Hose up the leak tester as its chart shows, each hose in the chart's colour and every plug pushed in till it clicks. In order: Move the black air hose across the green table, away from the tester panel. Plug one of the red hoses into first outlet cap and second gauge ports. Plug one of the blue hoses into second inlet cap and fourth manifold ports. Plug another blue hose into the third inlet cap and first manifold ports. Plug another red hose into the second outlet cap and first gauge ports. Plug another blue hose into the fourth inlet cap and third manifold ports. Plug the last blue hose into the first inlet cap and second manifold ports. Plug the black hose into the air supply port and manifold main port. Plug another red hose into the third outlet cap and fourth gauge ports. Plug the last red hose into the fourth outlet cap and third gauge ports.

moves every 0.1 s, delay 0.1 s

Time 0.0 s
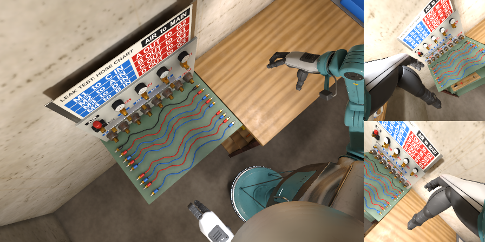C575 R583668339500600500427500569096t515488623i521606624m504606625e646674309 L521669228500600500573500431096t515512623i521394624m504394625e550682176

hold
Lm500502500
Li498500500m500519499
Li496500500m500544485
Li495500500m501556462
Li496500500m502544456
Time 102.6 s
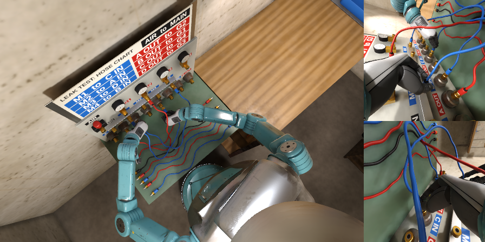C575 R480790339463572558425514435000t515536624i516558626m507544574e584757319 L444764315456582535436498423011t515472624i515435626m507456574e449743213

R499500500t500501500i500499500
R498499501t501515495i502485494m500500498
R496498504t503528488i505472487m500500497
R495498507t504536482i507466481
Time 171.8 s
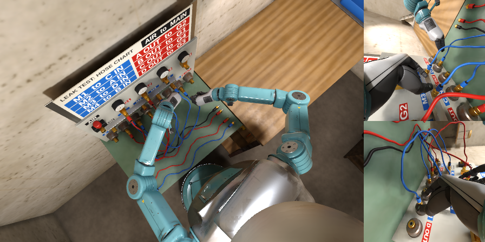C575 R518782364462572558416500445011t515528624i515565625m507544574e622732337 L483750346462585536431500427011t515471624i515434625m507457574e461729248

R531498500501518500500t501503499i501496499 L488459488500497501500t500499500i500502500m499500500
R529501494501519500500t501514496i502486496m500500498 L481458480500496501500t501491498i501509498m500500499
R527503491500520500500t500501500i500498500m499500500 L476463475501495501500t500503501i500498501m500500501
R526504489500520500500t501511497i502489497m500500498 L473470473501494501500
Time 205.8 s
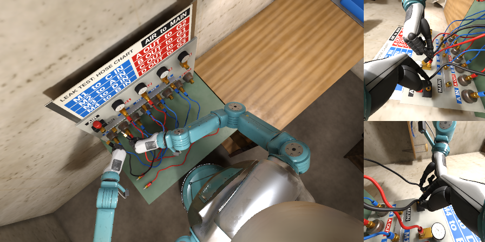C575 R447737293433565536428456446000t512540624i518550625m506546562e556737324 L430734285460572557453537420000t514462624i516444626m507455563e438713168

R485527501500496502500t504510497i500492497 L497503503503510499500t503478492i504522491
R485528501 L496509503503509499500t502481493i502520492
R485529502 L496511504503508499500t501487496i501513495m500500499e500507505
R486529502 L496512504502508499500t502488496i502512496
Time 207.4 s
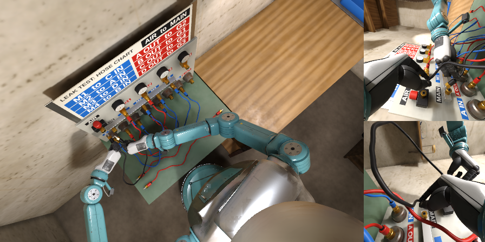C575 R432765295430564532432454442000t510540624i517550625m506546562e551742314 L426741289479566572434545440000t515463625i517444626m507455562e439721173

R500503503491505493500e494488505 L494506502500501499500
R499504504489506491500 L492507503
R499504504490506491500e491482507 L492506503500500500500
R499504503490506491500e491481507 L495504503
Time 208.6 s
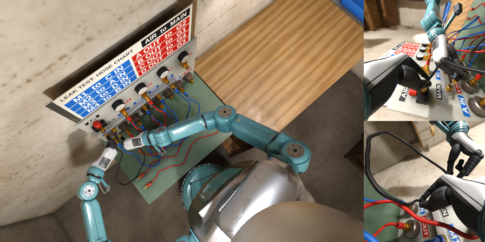C575 R433768297448583523417459462000t510540624i517550625m506546562e546731318 L423741292480566573434545441000t515463625i517444626m507455562e438723178

hold
hold
hold
hold
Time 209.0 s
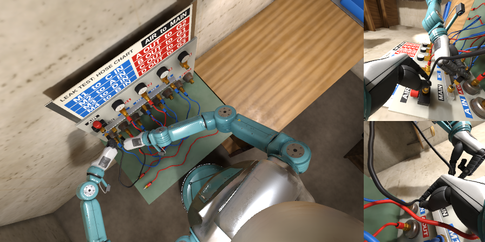C575 R433768297448582523417459462000t510540624i517550625m506546562e546731318 L423740292480566573434545441000t515462625i517444626m507455562e438723178

hold
hold
Lt502485495i502515494
Lt502483494i502517493
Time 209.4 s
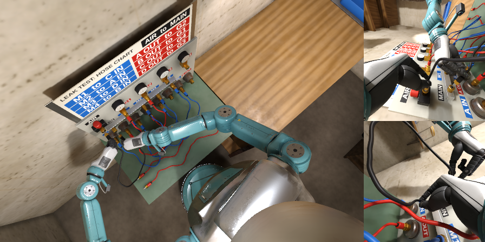C575 R433768297448582523417459462000t510540624i517550625m506546562e546731318 L423740292480566573434545441000t515462625i517444626m507455562e438723178

Lt502481493i503519492
Lt503478491i504522490m500500501
R499500501 L498499502t503476490i504524489
R498500502e498494501 L497499503t503479492i504521491e498497503
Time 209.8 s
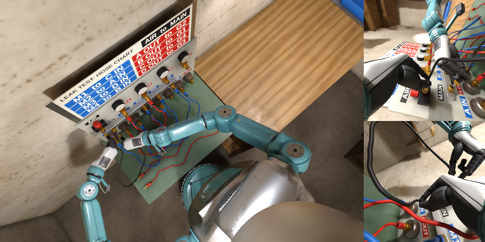C575 R433768297448582523417459462000t510540624i517550625m506546562e545731318 L423740293480566573434545441000t515462625i517445626m507455563e438723178

R497500503e497492502 L496500504t502481493i502519492
R497500504e497492502 L494500506t502479492i503521491
R497499504 L494500507t503477491i504523490
R497499503 L494500506t503476490i504524489
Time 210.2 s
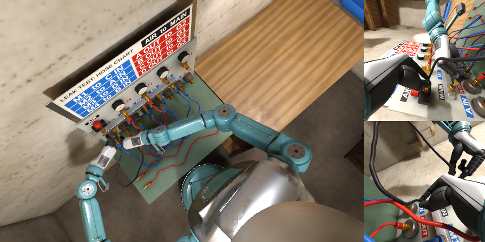C575 R432768298448582523417458462000t510540624i517550625m506546562e544729319 L422740294480566573434545441000t515462625i516444626m507455563e438722179

R497497501 Li504524489
R496495500 L495500504
R495493499 L496500504
R495492499
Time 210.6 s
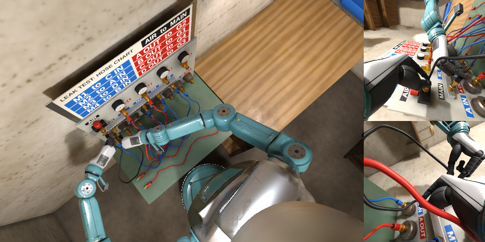C575 R430766298448582523417459462000t510540624i517550625m506546562e543727318 L421740294481566572433545441000t515462625i516445626m507455563e437723181

R497494500
Rt506513496i502490496
Rt506512497i501491497m500499501
Rt506507498i501496498m500499502
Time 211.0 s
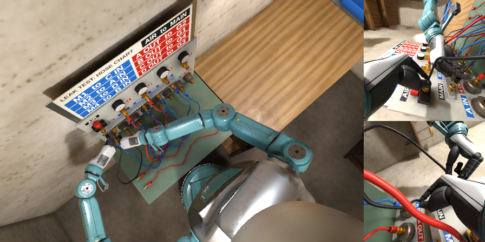C575 R430764297448583523417459463000t510539624i517549625m506545562e542726318 L421740294481566572433545441000t515462625i516445626m507455563e437722181

Rm500499504
Rt506508498i501495498m500499505
hold
Rm500499503
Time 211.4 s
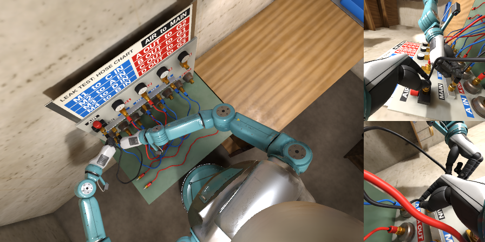C575 R430764297448582523417459463000t510539624i517550625m506544567e542726318 L421740294481566572433545441000t515462625i516445626m507455563e437722181

Rm500500502
hold
hold
hold
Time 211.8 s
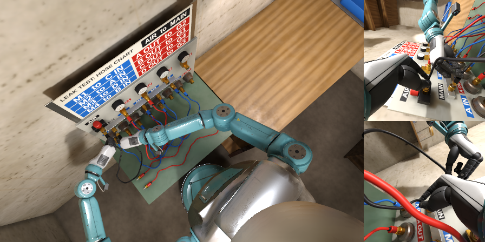C575 R430764297448582523417459463000t510539624i517549625m506544569e542726318 L421740294481566572433545441000t515462625i516445626m507455563e437722181

hold
hold
hold
R498501503
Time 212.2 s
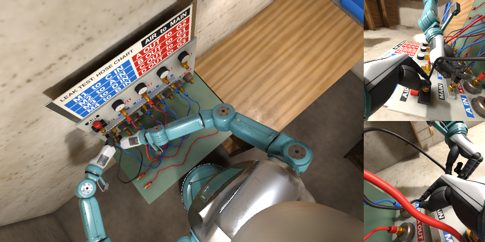C575 R430764297448582523417459463000t510539624i517549625m506544569e542726318 L421740294481566572433545441000t515462625i516445626m507455563e437722181

R496501504m500500501
R495500506
R495500508t505509498
R495501510t506510497i501494498
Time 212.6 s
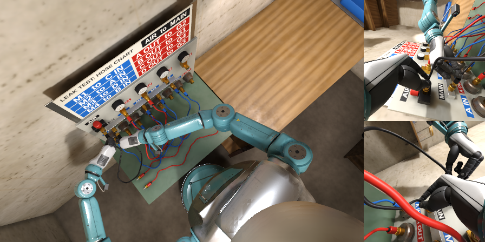C575 R429764298448583523417459463000t510539624i517549625m506544570e542725318 L421740294481566572433545441000t514462625i516445626m507455563e437723181

R495501508t505508498i500495499m500500499
R495501508t505510497i500494498
hold
Rt505515497i501492497
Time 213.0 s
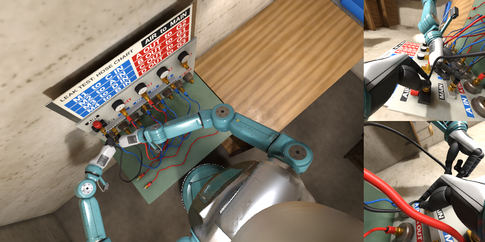C575 R428764299448583522417458462000t510538624i517547624m506544569e541724318 L421740294481566572433545441000t514462625i516445626m507455563e437723181

Rt506517496i502491497m500500499
Rt506518495i502490496
Rt505520494i502488495
Rt505521493i501487494m500500499
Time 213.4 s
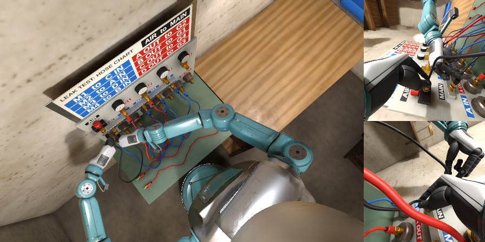C575 R428764299448583522417458462000t512538625i519547625m506544568e541724318 L421740294481566572433545441000t514462625i516445626m507455563e437723181

Rt505522493i502486494
Rt505523492i502485493m500500499
Rt506524492i503484492m500500499
Rt506525492i503482492m500500498
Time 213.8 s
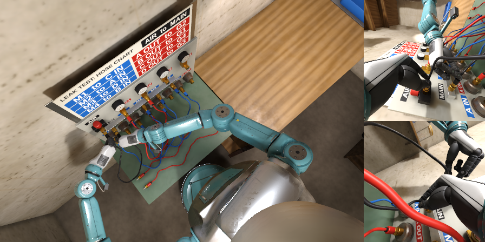C575 R428764299448583522417458462000t511538625i517548625m506544568e541724318 L421740294481566572433545441000t514462625i516445626m507455563e437723181

Rt506526491i503481491
Rt506527490
Rt505528489i503479489
Rt506529489i504478489m500501499
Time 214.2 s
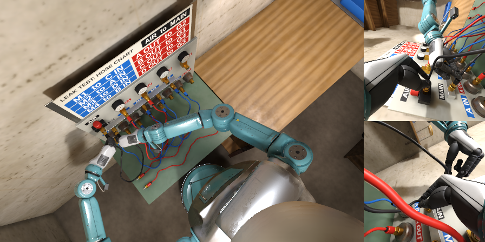C575 R428764299448583522417458462000t512539626i518548625m506544566e541724318 L421740294481566572433545441000t514462625i516445626m507455563e437723181

Rt506530488i504477488
Rt506531488i504476487m500501498
Rt507532487i505475486
Ri505474485
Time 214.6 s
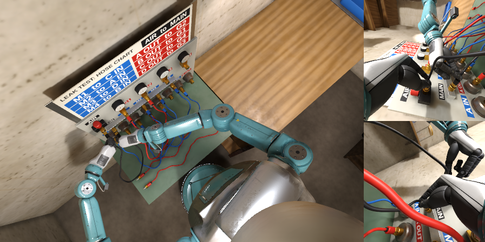C575 R428764299448583522417458462000t511540626i517549625m506545564e541724318 L421740294480566572433545441000t514462625i516445626m507455563e437723181

Rt507533486i505472485m500500499
hold
hold
hold
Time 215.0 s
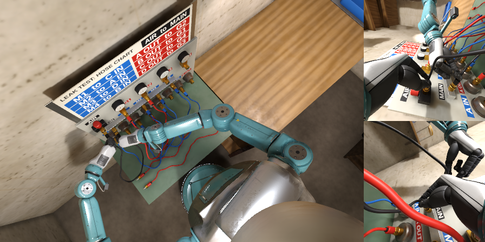C575 R428764299448583522417458462000t512540626i518549625m506545563e541724318 L421740294481566572433545441000t514462625i516445626m507455563e437723181

hold
hold
hold
hold
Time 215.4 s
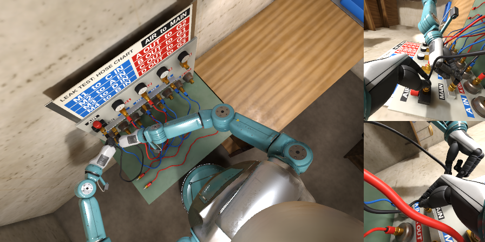C575 R428764299448583522417458462000t512540626i518549625m506545563e541724318 L421740294481566572433545441000t514462625i516445626m507455563e437723181

hold
R498501505 L493501506
R499501502t506526489i504479489m500500501 L489501509t505467484i507532483
Rt504507496i500497497m500499505 L486501511t505464482i507535480
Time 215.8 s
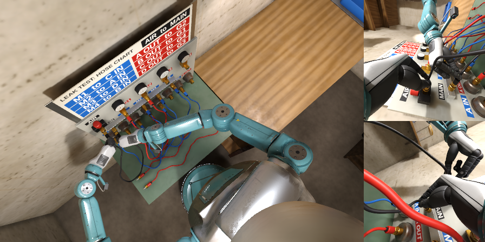C575 R428764299448582523417458462000t512540626i518549625m506545563e541724318 L421740294481566572433545441000t514462625i516445626m507455563e437723181

Rt504491499i498513500m500497509 L484502512t505464481i507536479
R499502502504497503500t504488499i498517500m500498508 L482502512
R499503501508495506500t506488499i498519501m500500506 L481503513t505464481
R499504502509494508500i499510500m500500502 L481503513i506536479
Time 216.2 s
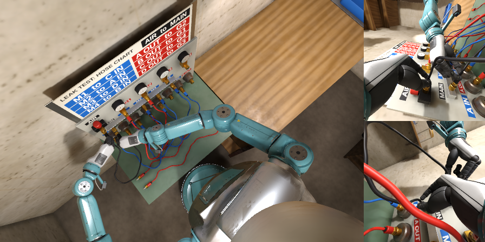C575 R429763298443578526421457457008t515530624i515564625m506543572e543726318 L420740295483567572433546442000t516461624i518444626m507455563e437724184

R497504503509493508500t501498500i500502501m500501502
R497505503510493508500 L481504513
R496504504498501498500 L495503504500500500500
Rt499501500 L496503504
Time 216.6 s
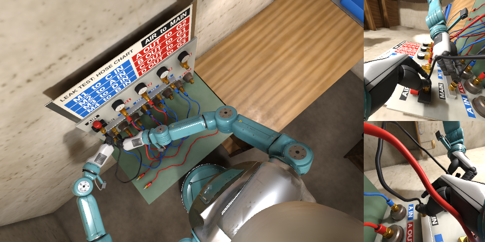C575 R429764298434569529429455446012t516528624i515567626m507544574e545730318 L420740295483567572433546442000t516461624i518444626m507455563e437724185

hold
R500501500500500500500 L494503505500499500500
L494503506
hold
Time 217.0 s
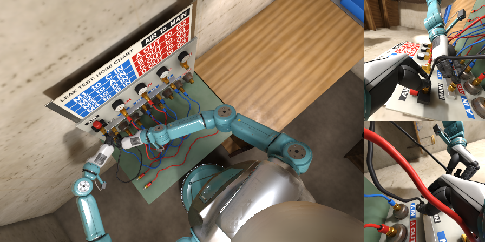C575 R429764299438574528425456451012t515528624i515566626m506544574e544728318 L420740295484568572433546442000t515461624i517444626m507455563e437723184

L495502504
L496502504
L496502503
L497502502
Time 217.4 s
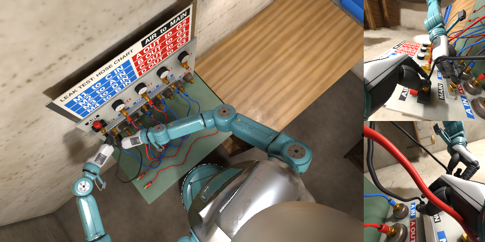C575 R428764299438574528425456451012t515528624i515566626m506544574e544729318 L420740295484568572433546442000t515461624i517444626m507455563e437723183

L498502502501499501500
R500501500503498503500 L500502500501498502500
R501501500506496505500 L502502498502497503500
R501501500507495505500 L503502497
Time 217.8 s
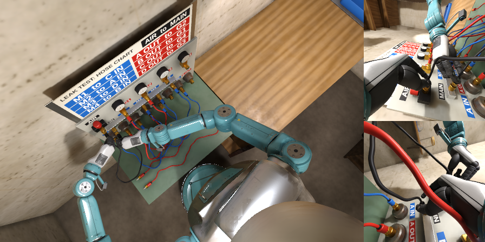C575 R428764299436571529427455449012t515528624i515566626m506544574e545729318 L420740295481566572433546441000t515461624i516444626m507455563e437723182

R501501500506495505500t500502500i500495499 L503502496500499501500t505465482i507535480
Rt500504500i500494499 L502501498t503476489i504524488m500500502
R500500502i500494500 L501501499t502496497i501505496m500501505
R499499501t500504500i500496500 Lt501509500i499492499m500501506
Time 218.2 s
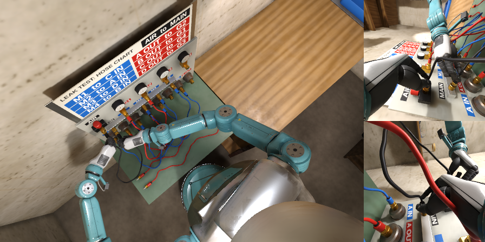C575 R428764299431566530432455442007t515530624i516562625m506544574e546732319 L421740294479565573434545440000t515461624i517444626m507455564e438723180

R499500501t500504500i500496500 L501501499t500511500i498491499
R499500500i501495500 Lt500512501i498490500
Rt500504500i501495500 Lt500506501i499495501m500500502
Rt500504500i501495500 Lt500501500
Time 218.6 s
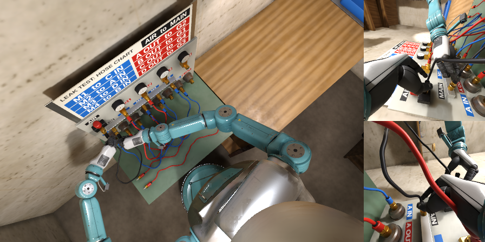C575 R428764300431566530432455442001t515534624i516557626m506544574e546731318 L421740294479566573434545440011t515472624i515435625m507456569e438723180

Rt500501500i500498500 Li500501500m500500502
R498500501t501515495i502484494m500500498 Lm499500502
R497501503t503528488i505471486m500500497 Lm499500502
R495502507t504536482i507465479 Lm500500502
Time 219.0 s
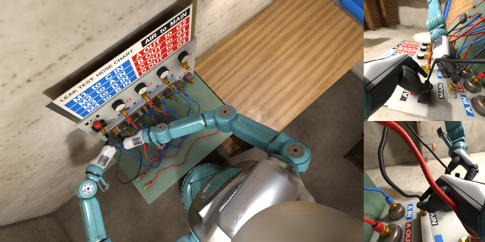C575 R428764300431566530432455442000t516536624i516554626m506544573e546731318 L421740294479566573434545440011t515472624i515435625m506456571e438723180

R494502512m500500497 Lm500500502
R493503517i507466480m500500497 Lm500500502
R492503522m500500497
R491504525m500500497
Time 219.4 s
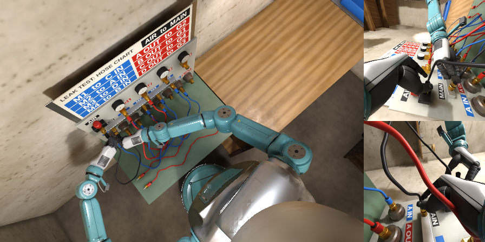C575 R427764300430566528434454441000t517537624i517553626m507544569e544730318 L422740293479565573434545440011t515471624i515435625m506457574e438723180

R491505524502502500500m500500497
R491505525
Rm500500497
hold
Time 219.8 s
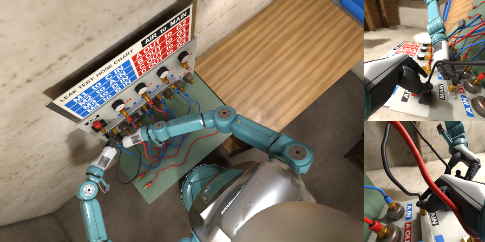C575 R426764301429565527434454441000t518537624i517553625m507544566e544729318 L422740293479565573433545440011t515471624i515435625m506457574e438723180

hold
Rm500501498
hold
L496503505
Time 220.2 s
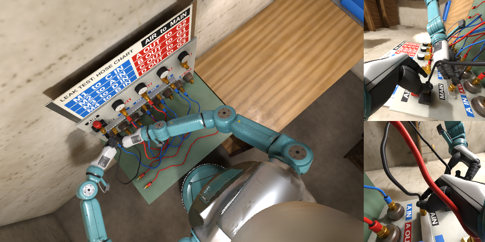C575 R426764301429565527434454441000t518537624i517553625m507544564e544729318 L422740293479565573433545440011t515471624i515435625m506457574e438723180

L495504506
L494505507
hold
L495503505
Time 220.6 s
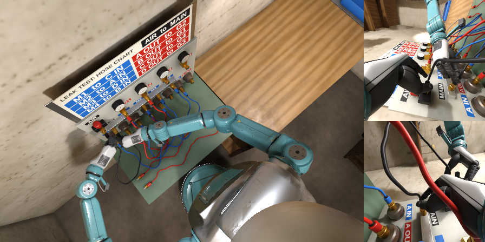C575 R426764301429565527434454441000t518537624i517553625m507545563e544729318 L421740294479565573433545441011t515471624i515435625m506457574e438724181

hold
hold
hold
R495503515
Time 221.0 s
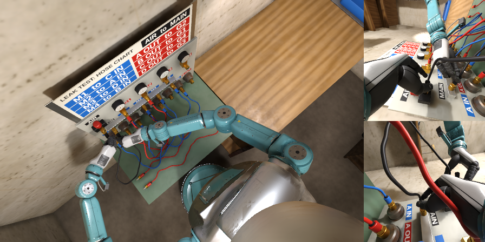C575 R426764301429565527434454441000t518537624i517553625m507545563e544729318 L421740294479565573433545440011t515471624i515435625m506457574e438724181

R498501506
R500500503
R501500501
Rt501525489i504476487m500500502
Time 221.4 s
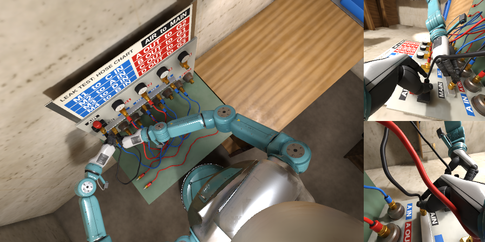C575 R427764301430565529433455442000t517537624i517553626m507545563e545730318 L420741295479566573434545440011t515471624i515435625m506457574e438724181

R499499503t499507497i501495497m500497504
Rt498494500i499509500m500499509
Rt498491501i498511500m500499508 L500500500
R502497500t498491501i498512500 L501498497
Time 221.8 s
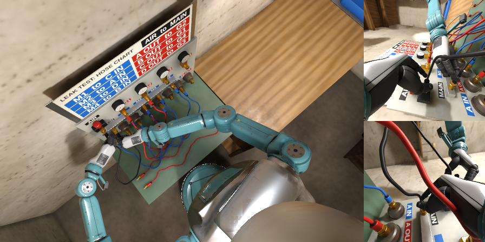C575 R427764301430565530432455442003t516533624i516560625m507543571e545731318 L420741295479566573434545440011t515471624i515435625m506457574e438724181

R506494498t498493500 L502495494
R511489494500501500500t499498500i499502500m500500502 L505489490500499500500
R516483492500503499500t500501500i500499500 L509483487499497500500
R521476488500507498500i500498500 L514478486498493501500
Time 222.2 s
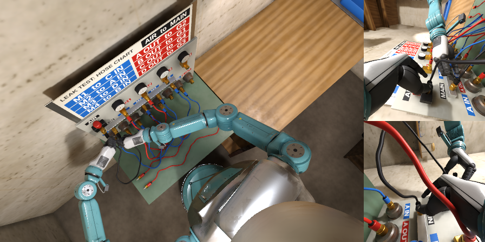C575 R430761299431565531432455443013t515527624i515567625m507543573e547731320 L422738292478566572434545439011t515471624i515435625m506457574e438722178

R524470487500510497500 L519476487497490501500
R526469487500513496500e504499504 L523482488497489501500
R526471488500515495500t500502500 L525490489497490500500
R529476494500516495500t501506499i501496499 L526503488497492499500t500498500i500501500
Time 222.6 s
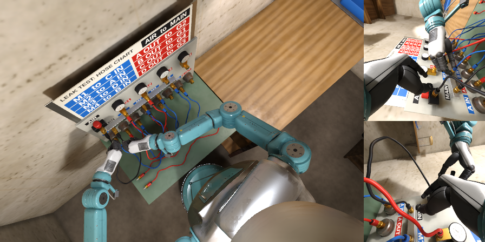C575 R442747294442569543420459457010t515529625i515565625m507543574e551732323 L431729286466569564444540428011t515471624i515435625m506457574e438708167

R533483499500516495500t500501500i500500501 L527517486498494500500t501489497i502511497m500500498
R539494507500515495500t501506498i501495499 L528530483499496500500t500498500i500502500m500500501
R544503514500515495500t501517495i502484495m500500497 L528539481t501490497i501509497m500500499
R545508518500514495500t500499500i500499500m499500500e519508510 L527542480t500505502i499495502m500500501
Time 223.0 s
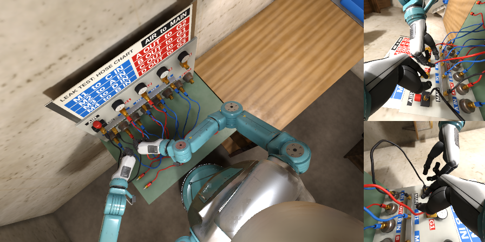C575 R459743297457572554410465476000t516536623i516559624m507543574e554735324 L443740279462570561449539423002t515466623i516440624m506457574e441708160

R544511520501513495500e521507511 L526541480t501496499i501504499
R543512520501513495500m500500502e522508510 L525540481t501487496i502513496m500500497e511514487
R544512520500513495500t499495501e523508508 L524540481t499503501i499497501m500500501
R544512520500513495500e524508508 L523540481500499500500t499507502m500500501
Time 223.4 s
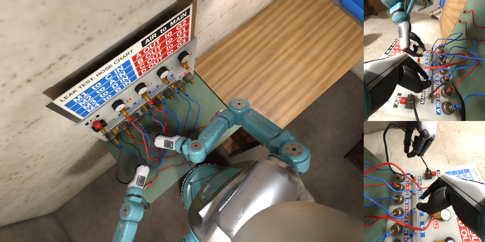C575 R476747305470574560405470491005t516532624i516562625m506543574e561737328 L453755272463570561449539424000t516459622i517447622m506457572e445713156

R545514521501513495500e526508508 L521542480499497500500
R545517522501513496500e529508507 L517543479498493501500
R544520523500512496500e533508507 L511543479496489501500i500499500
R543524523500512495500e535507506 L506543479495486501500
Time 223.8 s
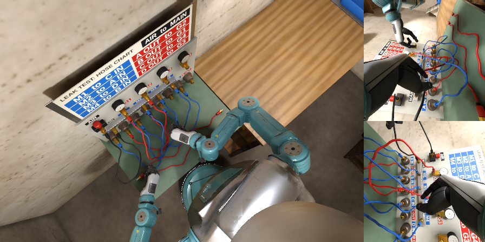C575 R496753315486575565404475508007t515531624i516562626m507543574e573740332 L461773263458570557454538420007t515469624i515438625m506456574e455725150

R541527523500511495500 L501542480495484501500
R540528523500511496500 L498539482494482501500
R539529524500511497500 L497534485494481502500
R538529523501511496500 L496527490494481502500
